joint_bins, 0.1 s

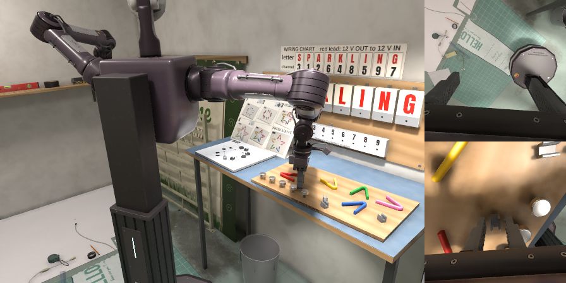R joints 84 109 -110 116 -66 -10 4, 249 -491 37, 0 0 -100, -100 -1 0, 29. L joints 16 135 -17 114 -73 41 107, 327 463 331, 0 0 -100, 0 -100 0, 110. Torso joints 798. Base. Camera -777 -601 571, 86 40 -33, 40 -91 -5

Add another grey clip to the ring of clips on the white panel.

128 128 128 128 128 128 128 0 128 128 128 128 128 128 128 255 128 128 128 128
